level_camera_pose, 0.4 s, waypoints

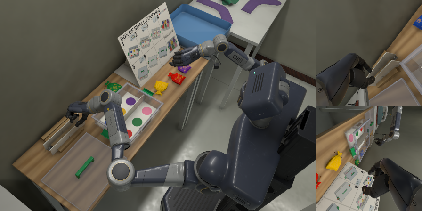R 159 893 968, -64 57 51, -62 0 -78, 25, tips 15 19 124, 15 74 125, 6 44 74, -10 40 66, -22 39 60. L -282 977 627, -36 86 -36, 84 14 -52, 5, tips 15 -32 125, 16 -62 126, 6 -44 75, -10 -40 66, -22 -39 60. Base. Camera 1086, 7 79 60, 100 -9 0
R540723492436557551438500422025t500500500i500500500m500500500r500500500l500500500 L429744407464586464584514448005t500500500i500500500m500500500r500500500l500500500 B500500500

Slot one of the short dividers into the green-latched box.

R540723492436557551438500422024 L423752404463586465584514447006t501500500i501500500r500500499
